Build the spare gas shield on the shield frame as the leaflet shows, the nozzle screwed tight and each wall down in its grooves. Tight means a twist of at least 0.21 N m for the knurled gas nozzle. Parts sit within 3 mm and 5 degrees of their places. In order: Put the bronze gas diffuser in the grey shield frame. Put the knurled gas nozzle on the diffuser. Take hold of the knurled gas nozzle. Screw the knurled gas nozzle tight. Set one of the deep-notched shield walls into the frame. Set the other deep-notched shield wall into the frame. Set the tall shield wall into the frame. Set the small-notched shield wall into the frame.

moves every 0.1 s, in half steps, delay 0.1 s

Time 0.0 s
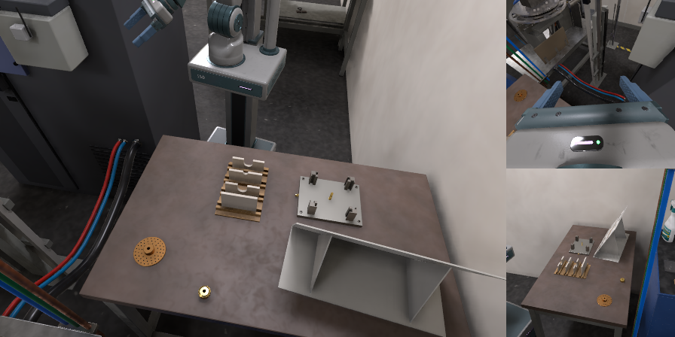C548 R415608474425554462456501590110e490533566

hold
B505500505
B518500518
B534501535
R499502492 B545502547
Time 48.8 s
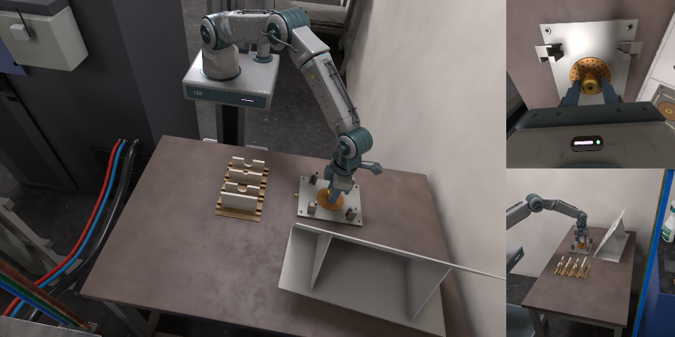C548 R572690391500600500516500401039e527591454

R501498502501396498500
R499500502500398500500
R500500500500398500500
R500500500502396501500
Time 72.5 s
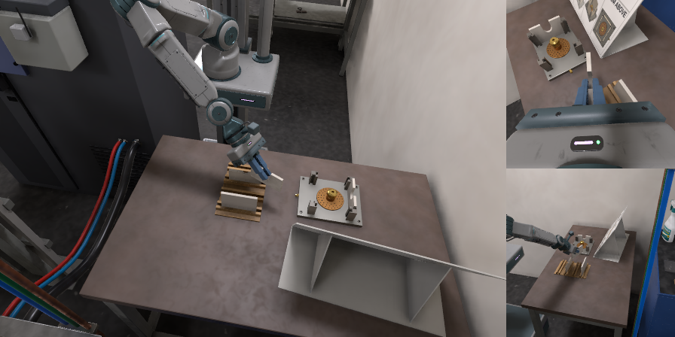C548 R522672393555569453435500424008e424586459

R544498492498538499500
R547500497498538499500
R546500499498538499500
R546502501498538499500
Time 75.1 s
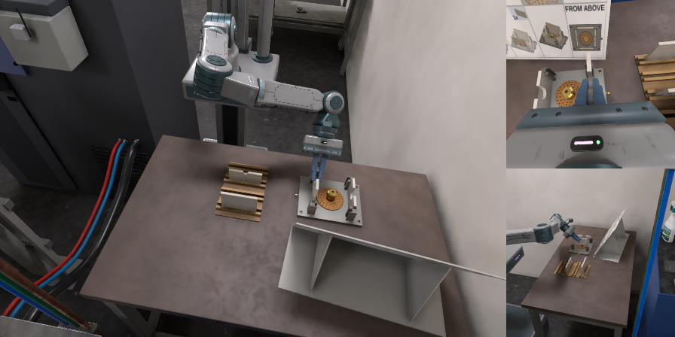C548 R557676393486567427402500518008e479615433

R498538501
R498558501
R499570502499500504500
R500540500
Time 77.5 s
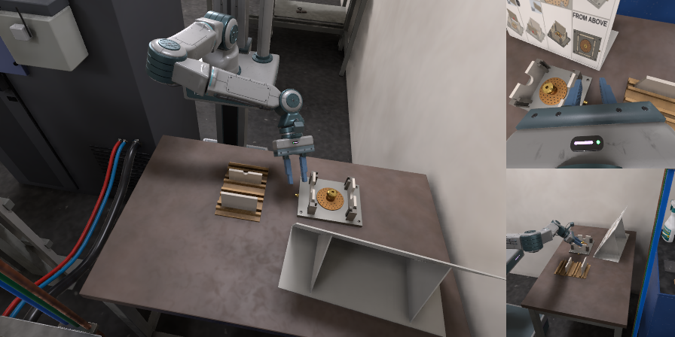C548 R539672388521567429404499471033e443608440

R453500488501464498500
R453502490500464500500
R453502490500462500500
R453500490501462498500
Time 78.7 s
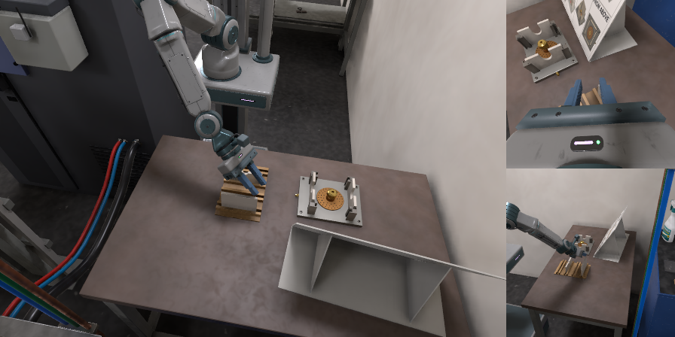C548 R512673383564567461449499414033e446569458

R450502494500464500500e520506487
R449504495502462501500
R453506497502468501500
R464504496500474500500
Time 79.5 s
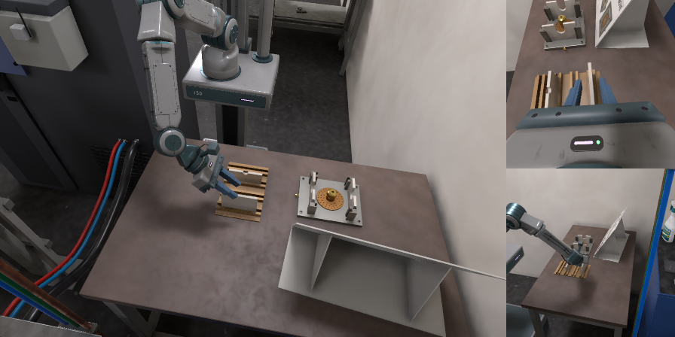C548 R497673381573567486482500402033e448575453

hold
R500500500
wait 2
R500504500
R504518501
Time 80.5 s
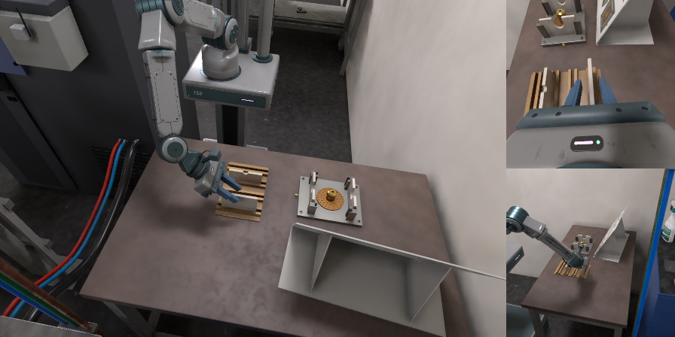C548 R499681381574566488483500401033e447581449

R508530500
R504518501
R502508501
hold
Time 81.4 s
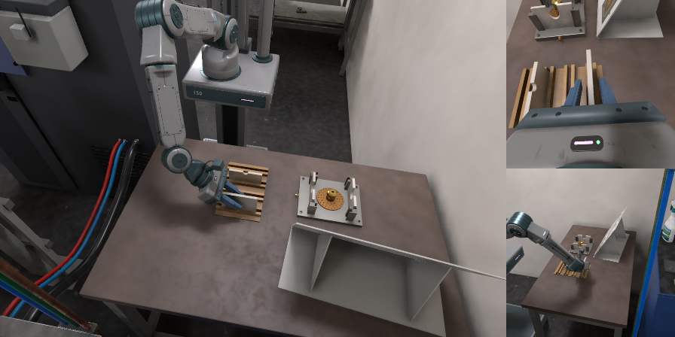C548 R500687381574566487483500401021e447585447

hold
hold
R500496500
R502476501
R508452500
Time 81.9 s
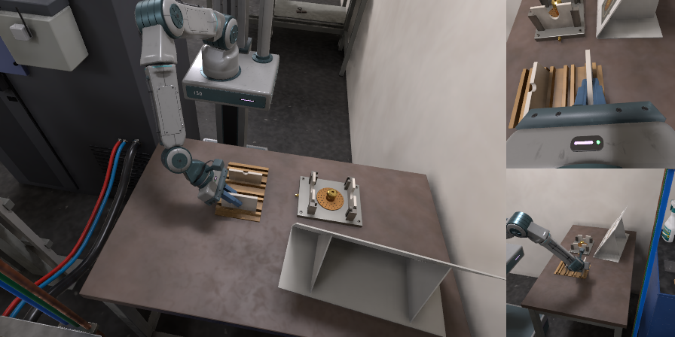C548 R500684380574566487483500401008e447583448

R532438499
R559438497
R583454495
R597474495
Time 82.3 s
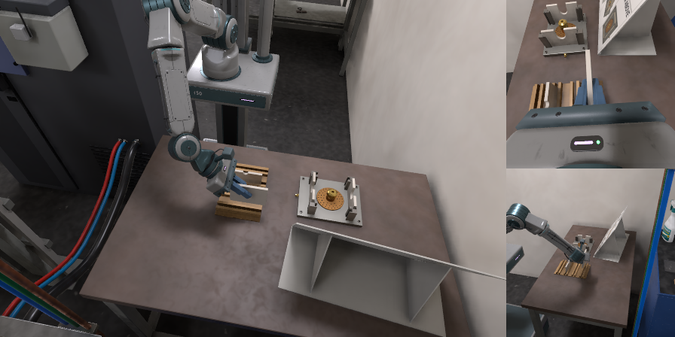C548 R512674380574567487483500401008e454575450

R604484493
R607486492
R606486494
R604486495
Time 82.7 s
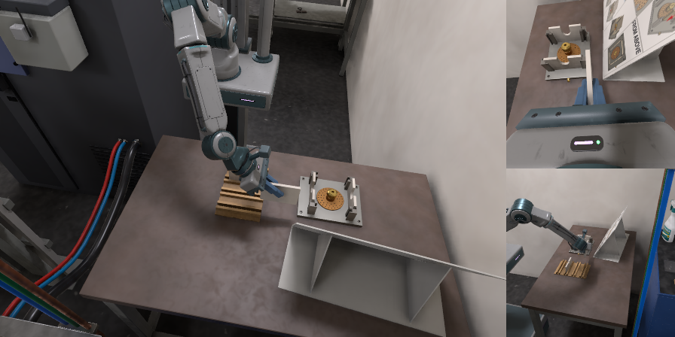C548 R538671378574566488483500401008e466575448

R602484495500502500500
R604484493
R604486493
R600490494
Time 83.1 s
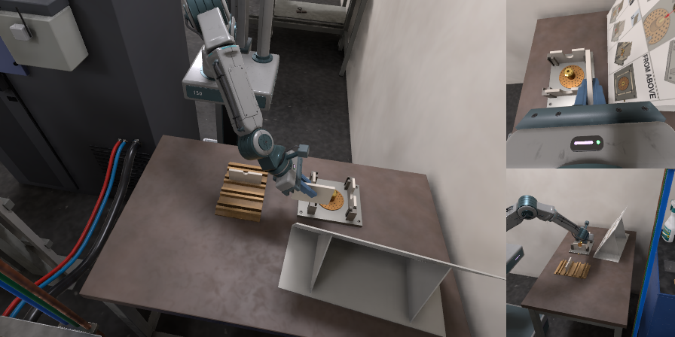C548 R560667376574567487483500401008e480577446

R580500497
R554512499
R526516497
R507514498
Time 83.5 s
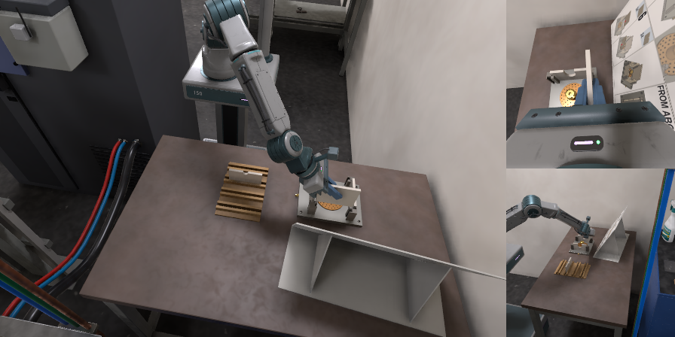C548 R571670376574566487482500402008e489581445

R500508500
R499504502
hold
hold
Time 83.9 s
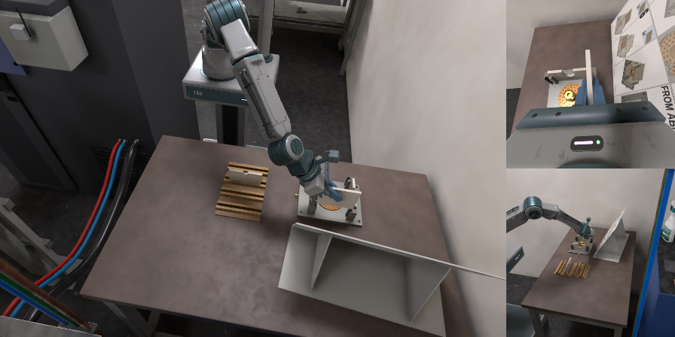C548 R571671376574566487482500402008e489582444

hold
R499510502
R499520502499500498500
R500524500
R498524499
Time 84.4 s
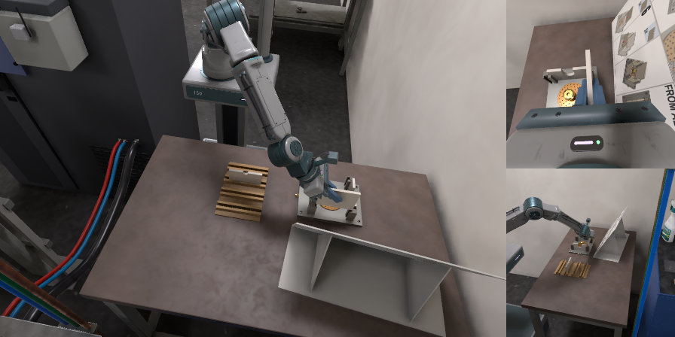C548 R571674376574566487482500402008e488584443

R499532502
R499540502
R500540500
R499536502
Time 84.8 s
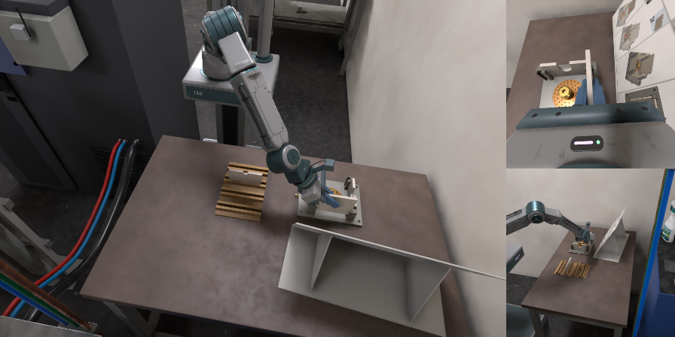C548 R571682376574566486483499402008e487590440

R499524502
R500512500
hold
hold
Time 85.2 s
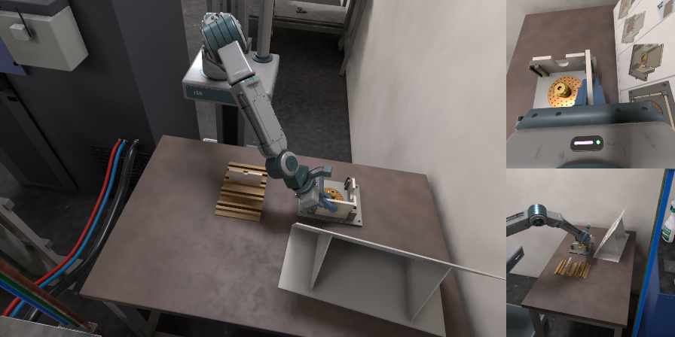C548 R571685376574566487483499402008e488592439

R502506501501500498510
R502502501501500498522
hold
R498490499
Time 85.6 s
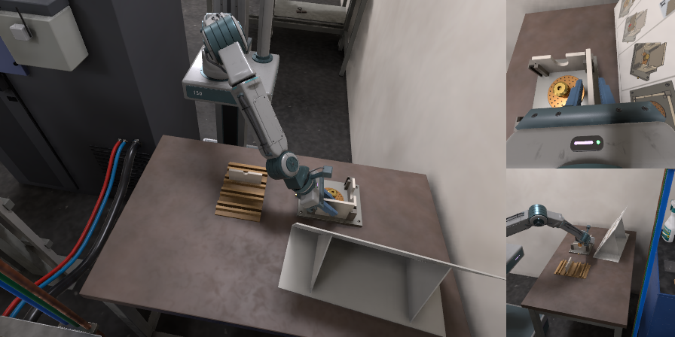C548 R571686376574566487483500402030e487592439

R498472501500500500500
R496448501
R481430507
R461432518500500500503
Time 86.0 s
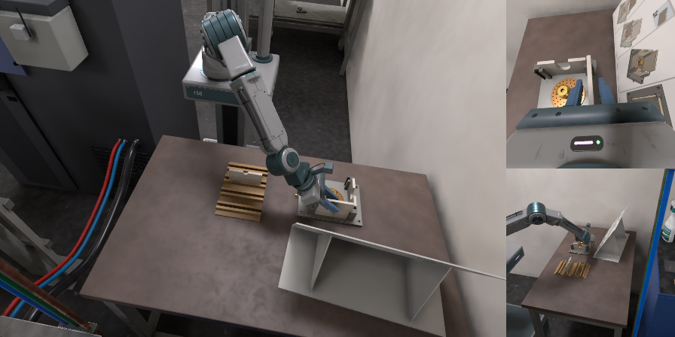C548 R570678376574566487483500402030e486584442

R431460530501500502500
R409492540
R399508545
R397512547
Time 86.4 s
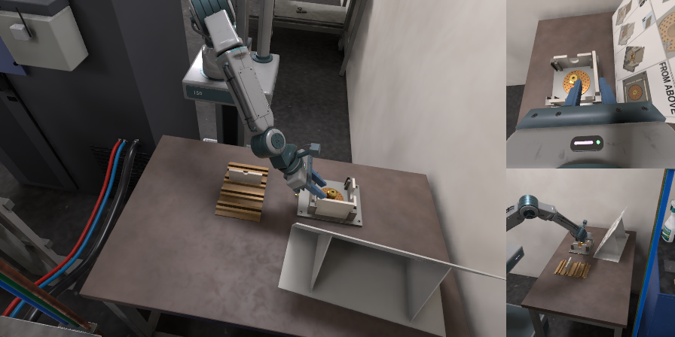C548 R554671383573567487482500402033e473574448

R397514545499500502500
R401516546
R400514548501498502500
R399514547
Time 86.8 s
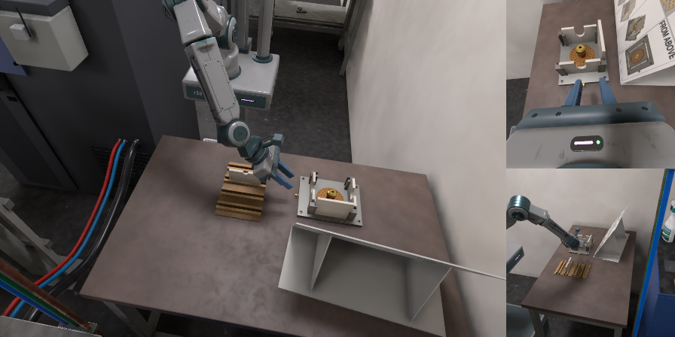C548 R532674393573567486482499402033e458570453

R397514545e435488529
R400514543501500502500e439490530
R413512539
R432510532
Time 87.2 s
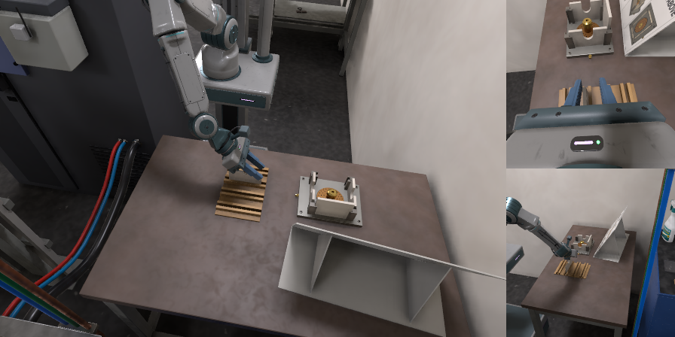C548 R510677403572568487482500402033e445567460

R455508520
R474504511
R488502505
R495502503
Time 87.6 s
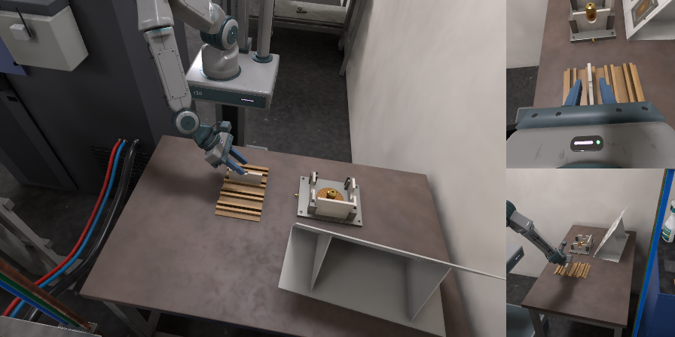C548 R502679407572569487482500402033e441567462

hold
hold
hold
hold
R504514499
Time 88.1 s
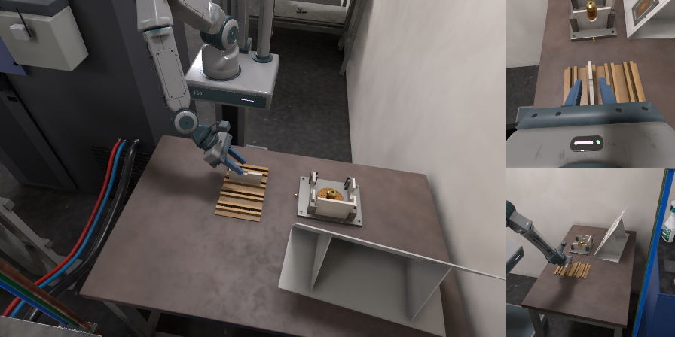C548 R501679408571569487483500402033e441567462

R509530498
R511540497
R511540499499498502500
R508532500
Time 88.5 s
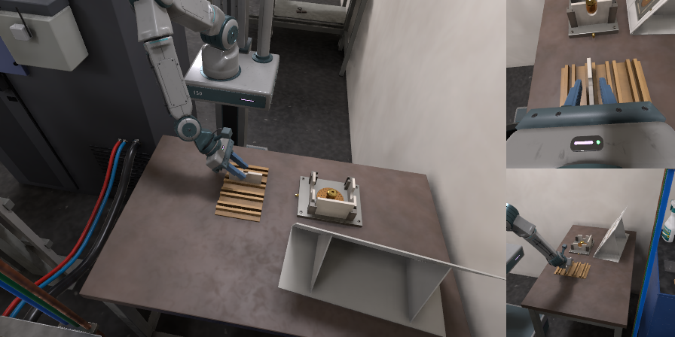C548 R504687407571569488483500401033e440573458

R506522500
R502514499
R502506501
R502502501
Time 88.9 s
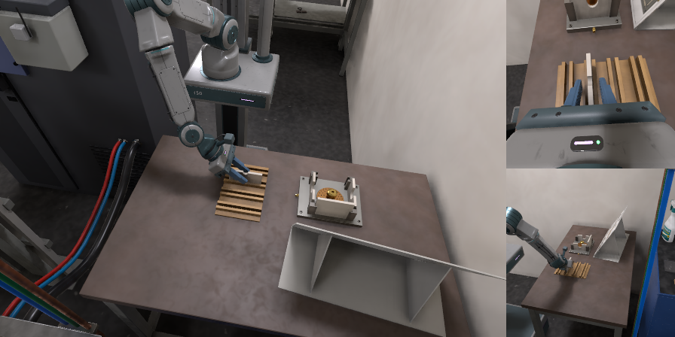C548 R504690407571569488484500401033e440576456

hold
hold
R498500499502500501467
hold
R500500500500500500500
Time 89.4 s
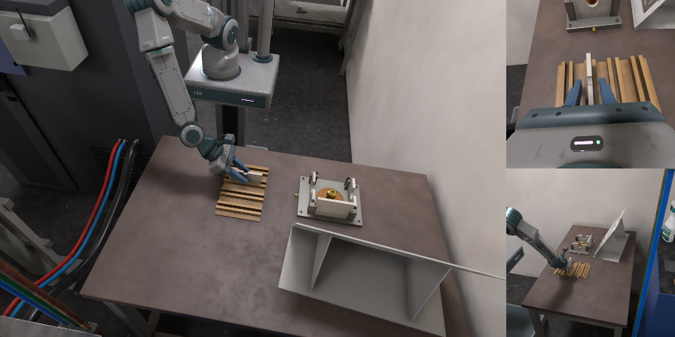C548 R504690407571570488483500401008e440575456

hold
R502486501
R502462501
R515438500
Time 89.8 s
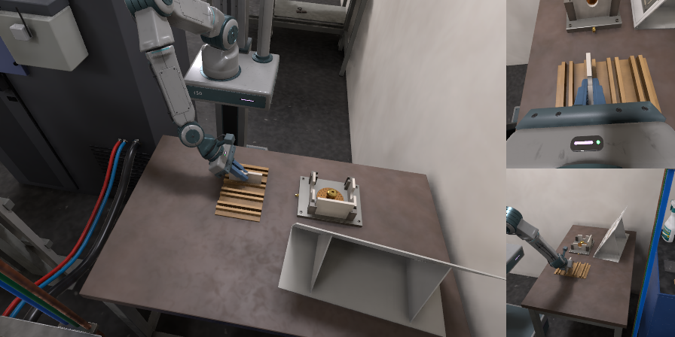C548 R505687407571570488483500401008e441572457

R535426502
R563436500
R586458498
R601478498
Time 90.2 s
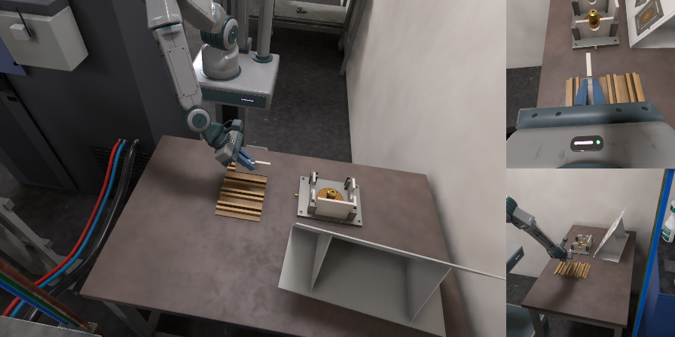C548 R517674407571570488483500401008e450563461

R609486499
R608490501
R608492501
R609492499501502498500
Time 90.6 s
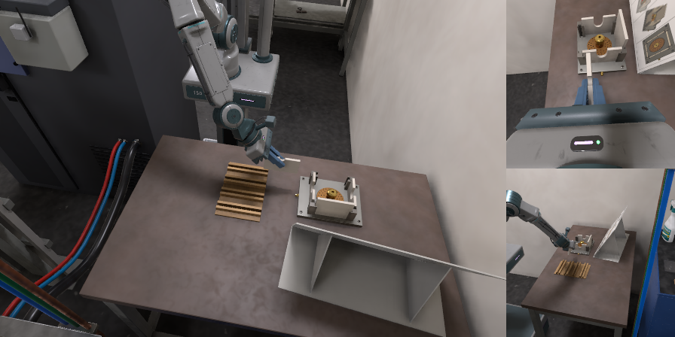C548 R541672406571570488483500401008e462564457

R610492501
R608492501
R606492500
R594498499
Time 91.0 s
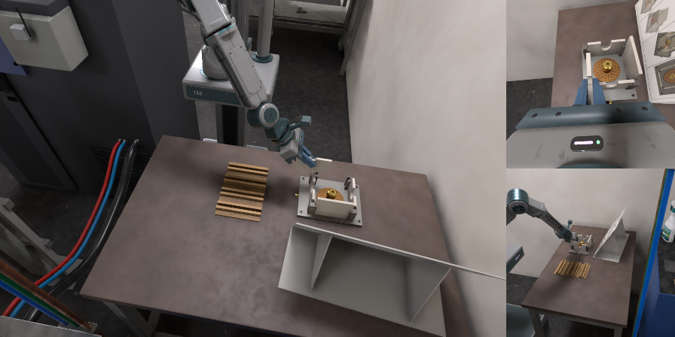C548 R565670406571569488483501401008e476567453

R575510499
R546516499
R517518499
R502512499
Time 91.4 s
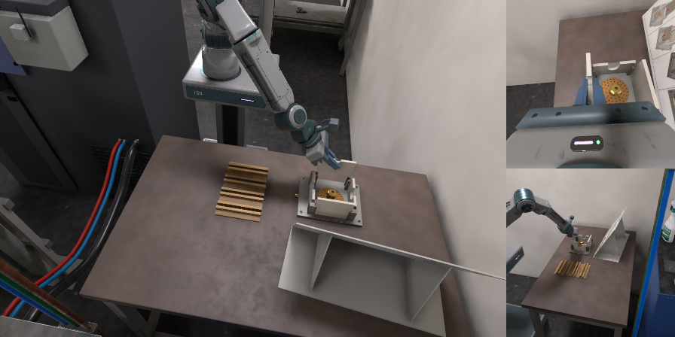C548 R576673406571569488483501402008e483571450

R498506499
R500502500
hold
R499500502
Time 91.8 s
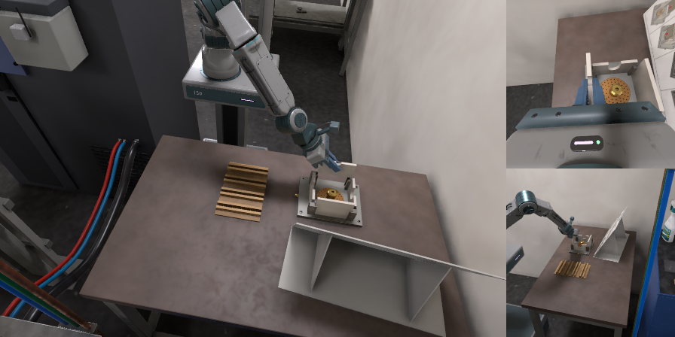C548 R576674406571569488483500402008e483572449

hold
hold
R499508502498500499500
R499518502
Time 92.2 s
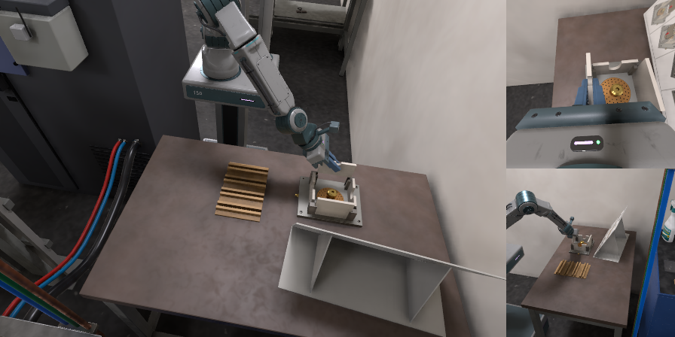C548 R576675406571569487483500402008e482573449

R498522501
R498524499
R500532500
R500540500
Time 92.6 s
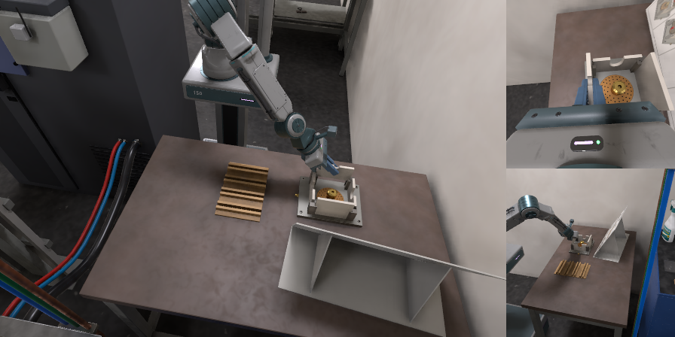C548 R576682406571569487483500402008e479579445

R500540500
R502534501
R502522501
R500512500
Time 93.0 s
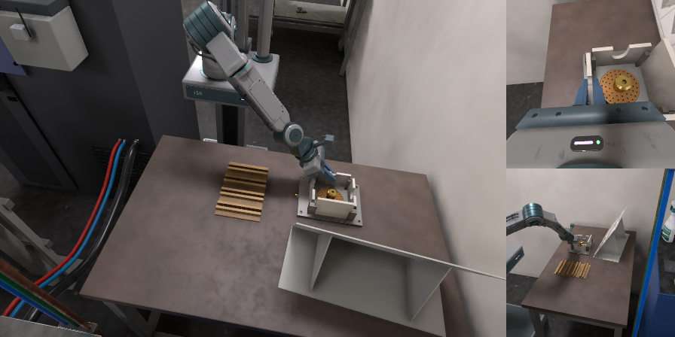C548 R576688406571569487483500402008e477586441

hold
R500506500
R500506500501500498500
hold
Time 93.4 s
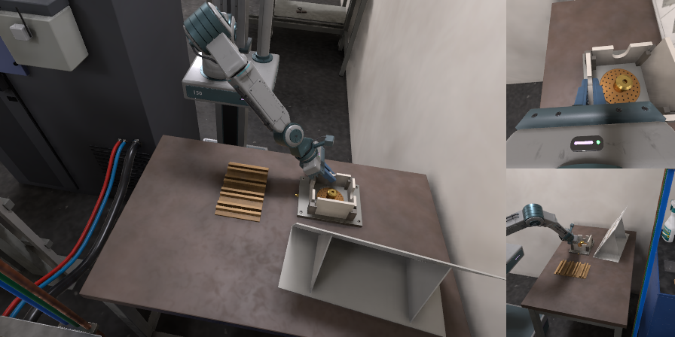C548 R576688406571569487483499402008e477586441

R500506500501500498510
R500504500501500498507
R502500501501500498520
R501494498
R498496499
